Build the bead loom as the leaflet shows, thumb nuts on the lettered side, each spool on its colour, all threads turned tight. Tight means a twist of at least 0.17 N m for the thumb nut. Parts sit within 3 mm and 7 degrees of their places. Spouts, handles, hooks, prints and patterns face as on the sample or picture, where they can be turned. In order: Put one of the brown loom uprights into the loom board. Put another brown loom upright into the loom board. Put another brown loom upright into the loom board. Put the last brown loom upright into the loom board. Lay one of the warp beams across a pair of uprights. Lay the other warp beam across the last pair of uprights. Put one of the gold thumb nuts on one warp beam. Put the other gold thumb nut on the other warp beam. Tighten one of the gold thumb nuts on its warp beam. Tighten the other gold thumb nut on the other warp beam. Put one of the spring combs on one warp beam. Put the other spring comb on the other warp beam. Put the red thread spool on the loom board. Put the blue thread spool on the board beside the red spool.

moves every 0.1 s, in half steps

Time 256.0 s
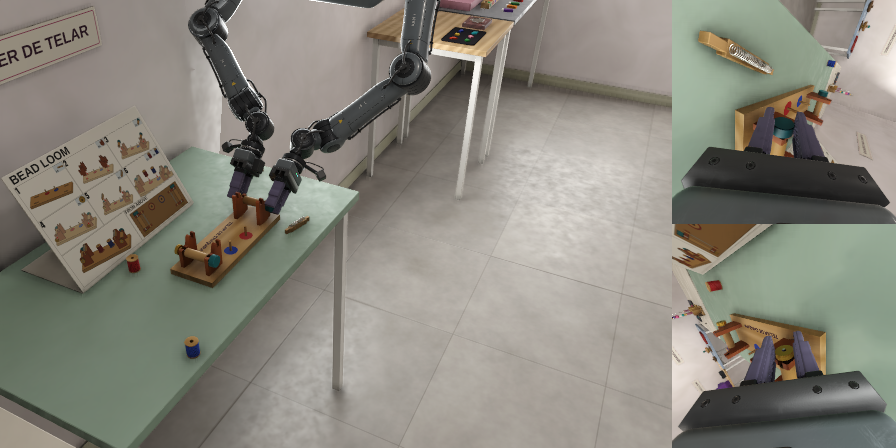C535 R431723602473571435527571566024e402637702 L458723591467550420481413454028e549648649

hold
hold
R499502502504500499500
R501504503517500493494
R499504502532500488500
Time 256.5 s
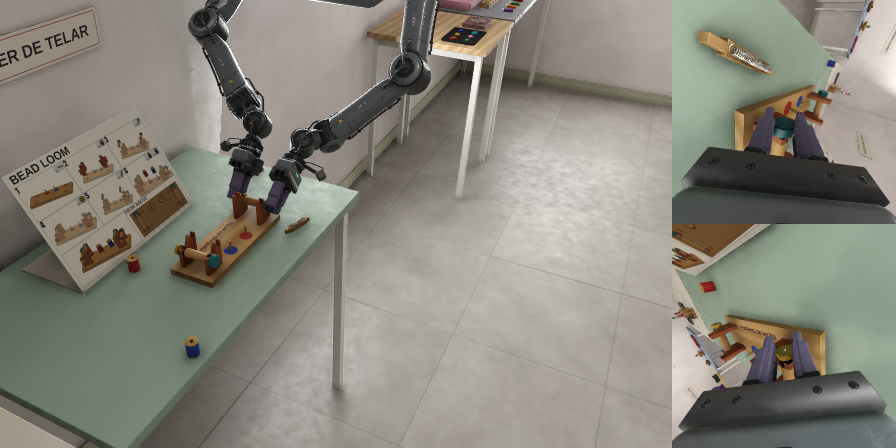C535 R431723603476577441529563572024e402637702 L458723591467550420481413454028e549648649

R499504502545500482500
R499504504550500479500
R501502504545500482500
R502502505532500486500
R501500504517502493500
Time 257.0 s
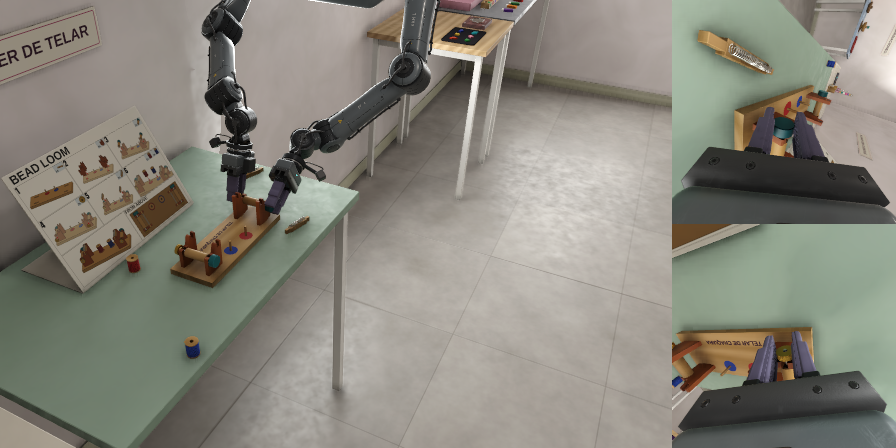C535 R431724603489596473536529589023e415634692 L458723591467550420481413454028e549648649

R501500503
hold
hold
hold
R498500499512500496500
R496500499524500491500
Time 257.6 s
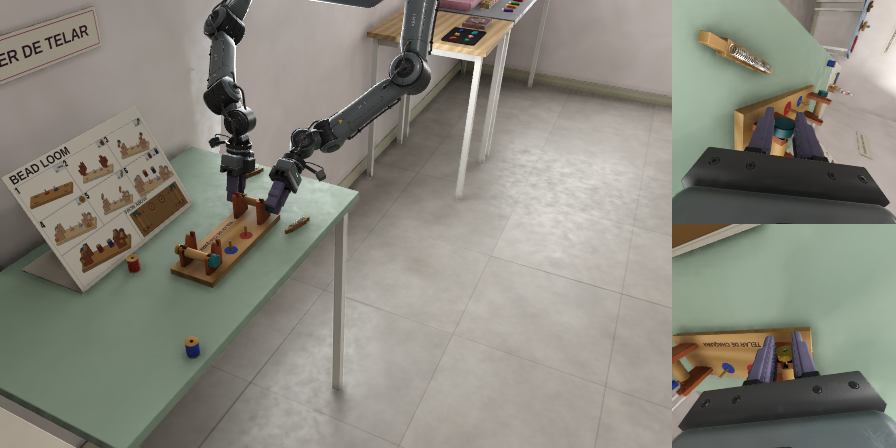C535 R431724604491597479537523590023e418632688 L458723591467550420481413454028e549648649

R491494489522502491500e580440435
R495496496517502493500e578438445
R509500499514498496500e553462470
R513502500512498496500e510506501
R504502508515500493500e490530518
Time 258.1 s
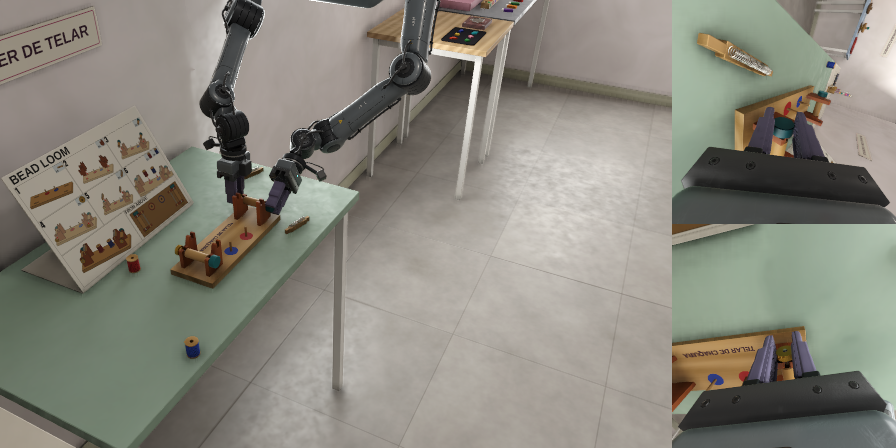C535 R432724603497600496538504593023e433622678 L459723591467550420481413454028e549648649

R497500508
hold
R497500501500500500500
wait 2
R497500501500500500512
hold
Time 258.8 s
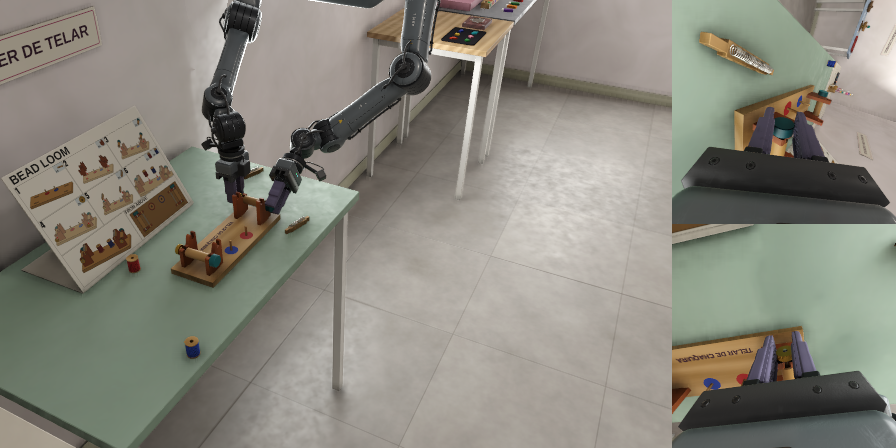C535 R432724604500600500538500592023e432624679 L458723591467550420480413454028e549648649

hold
hold
hold
hold
R496498494495500502500
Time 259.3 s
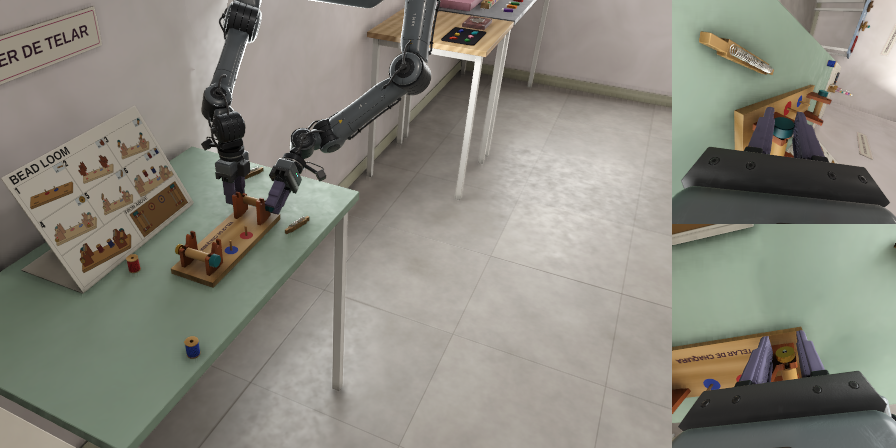C535 R432724604500600500538500592035e432625680 L458723591467550420480413454028e549648649

R494498492483500507500e470550538
R499500497475500512500e452586572
R502504505468500514500
R502502501461500516500
R501500498455498518500
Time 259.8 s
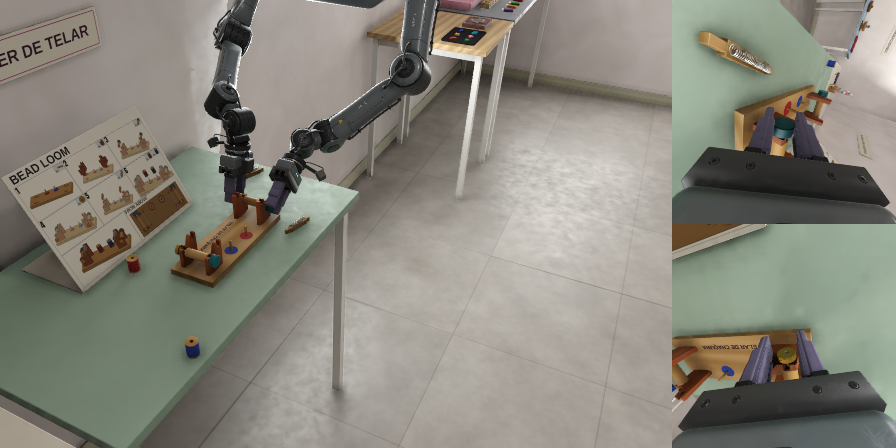C535 R431724603488596475537528589035e420643697 L458723591467550420480413454028e549648649

R502498494449498520500
R503498497444500521500
R503498499451500519500
R501496498463498515484
R498494495480498508500
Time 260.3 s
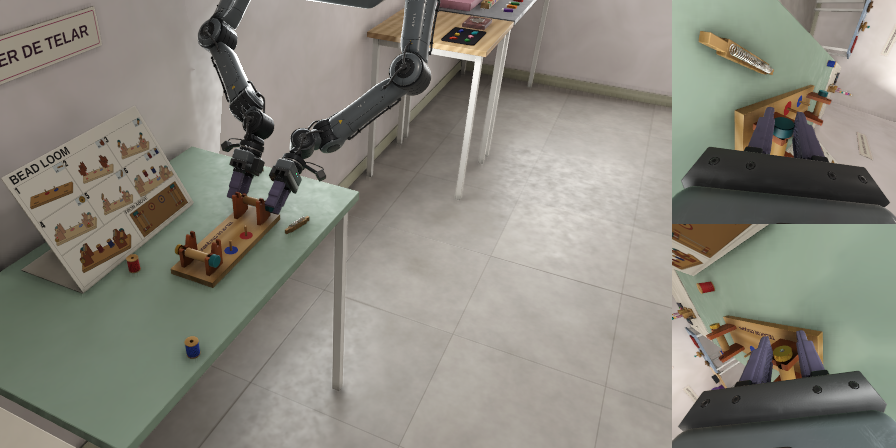C535 R432724603474573437528568568035e406646710 L458723591467550420480413454028e549648649

hold
hold
hold
hold
R500502500503500499500
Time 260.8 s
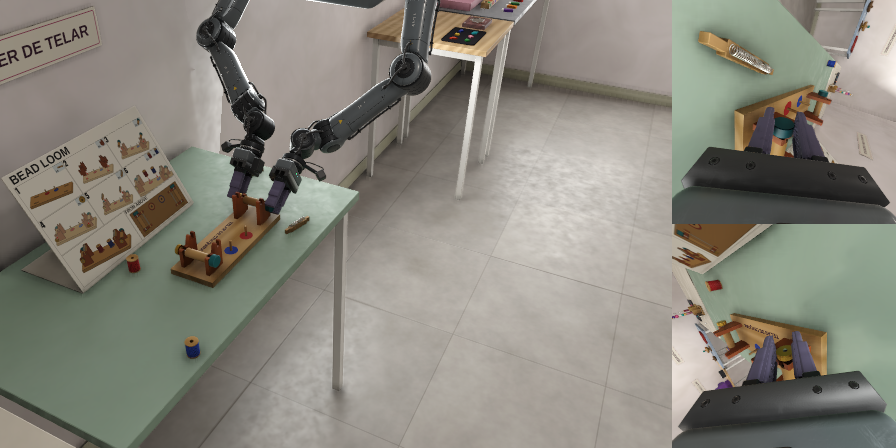C535 R431723603473571435527570566024e406646710 L458723591467550420480413454028e549648649

R500502500515500494494
R502504501529500489500
R499504502545502482500
R499502504551502480500
R501502504545500482500
